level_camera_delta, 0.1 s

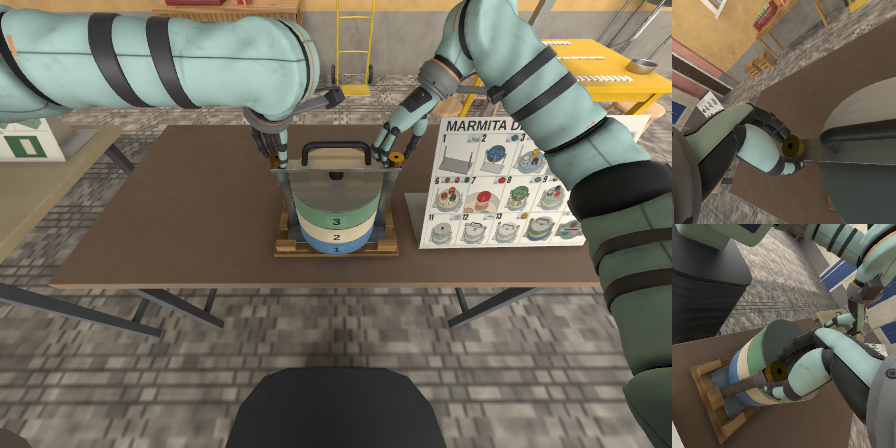R 113 273 344, 0 100 -1, -91 0 -41, 34, tips 13 16 104, 17 63 105, 3 62 105. L -112 271 344, 0 100 0, 62 0 -78, 34, tips 12 -16 104, 18 -63 105, 3 -63 105. Base. Head 0 43. Camera 506, 0 82 57, 100 0 0

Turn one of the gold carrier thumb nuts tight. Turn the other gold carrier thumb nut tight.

R500500500500500500493t500505500i500495500m500496500 L500500500499501500493t500495500i500505500m501504500 B500500500
